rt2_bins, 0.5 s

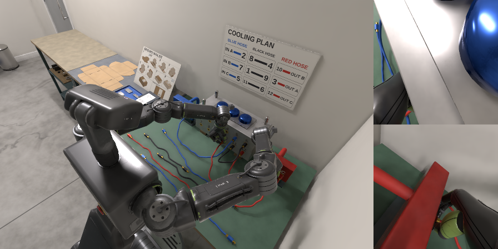R 586 -338 89, -1 7 -100, -4 -100 -6, 9, tips 11 38 123, 24 63 125, 6 62 125, -10 43 56, -22 42 50. L 599 -58 74, 15 -53 -84, 8 -84 54, 9, tips 11 -36 123, 25 -60 126, 4 -60 125, -10 -43 56, -22 -42 51. Base. Camera -85 -413 922, 52 49 -70, 70 -72 2

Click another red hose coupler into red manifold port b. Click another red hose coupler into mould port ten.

0 129 128 127 128 128 128 255 128 128 128 128 128 128 128 128 128 128 128 128 128 128 128 119 129 126 129 124 122 255 128 128 128 128 128 128 128 128 128 128 128 128 128 128 128 128 128 128
